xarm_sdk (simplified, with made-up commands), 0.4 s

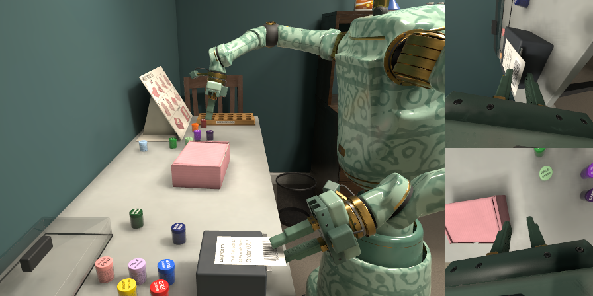R 573 -182 922, 21 17 -96, -2 -98 -18, 30. L 410 485 856, 92 11 -38, -39 0 -92, 24. Base. Camera 493 957 1207, 3 -94 -33, -100 -3 -1
right.set_servo_cartesian([572.9, -181.9, 922.2, -169.7, -11.6, -3.5])
right.set_gripper_position(232)
left.set_servo_cartesian([410.0, 485.5, 855.6, -112.6, 2.7, -84.2])
left.set_gripper_position(188)
base.move(0.0, 0.0, 0.0)

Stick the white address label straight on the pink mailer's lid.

right.set_servo_cartesian([572.8, -181.9, 922.2, -169.7, -11.6, -3.5])
left.set_servo_cartesian([409.5, 485.3, 855.3, -112.7, 2.8, -84.2])
left.set_gripper_position(75)
base.move(0.1, 0.0, 0.0)
